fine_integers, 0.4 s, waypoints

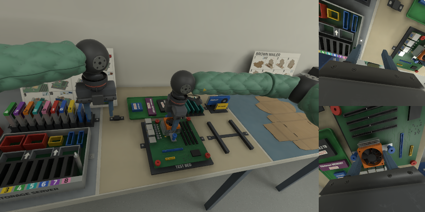R 647 14 893, 1 0 -100, -100 -1 -1, 59. L 631 303 985, 0 0 -100, 11 -99 0, 60. Base. Camera 208 247 1380, 72 -27 -64, -23 -96 14
64734,1369,89327,-22219,22102,-88,5873,63131,30264,98511,31360,1670,-10,6045,0,0,0

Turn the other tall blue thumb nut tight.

64651,1334,87557,-22230,22116,-69,5285,63156,30262,98498,31367,1669,-24,6045,-5,-4,2
